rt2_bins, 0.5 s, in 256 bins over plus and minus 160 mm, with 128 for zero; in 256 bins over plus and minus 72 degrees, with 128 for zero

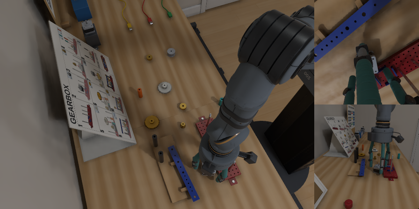R 466 73 33, 0 0 -100, 16 -99 0, 77. Base. Camera 666 251 868, -12 -48 -87, -95 32 -5

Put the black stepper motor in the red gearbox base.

0 128 128 128 128 128 128 193 128 128 128
